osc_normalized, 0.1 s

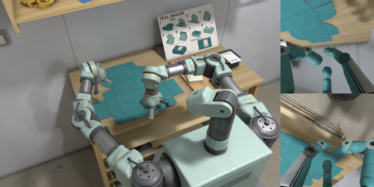R 453 12 135, 0 0 -100, 0 100 0, 10, tips 0 0 147, 17 10 108, -16 9 108. L 796 165 163, 59 -31 -75, 1 92 -38, 10, tips 0 0 147, 17 -10 109, -16 -10 108. Base. Camera -318 356 1061, 69 -26 -68, -39 -92 -5

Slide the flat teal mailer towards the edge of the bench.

[0.000, 0.000, 0.000, 0.000, 0.000, 0.000, 0.87, 0.000, 0.000, 0.000, 0.000, 0.000, 0.000, 0.000, 0.000, 0.000, -0.001, 0.049, -0.002, 0.054, -0.001, 0.002, 0.86, 0.000, 0.000, 0.000, 0.000, 0.000, 0.000, 0.000, 0.000, 0.000, 0.000, 0.000, 0.000]
